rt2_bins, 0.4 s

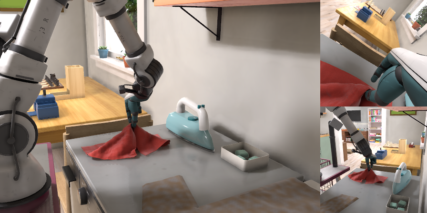R 646 147 938, 1 9 -100, -2 100 9, 10, tips 15 29 124, 15 65 125, 6 43 72, -10 40 65. Camera 358 -849 1288, 35 89 -27, 93 -37 1

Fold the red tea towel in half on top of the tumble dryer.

0 141 117 144 114 128 128 208 128 128 128 128 128 128 128 128 129 128 128 128
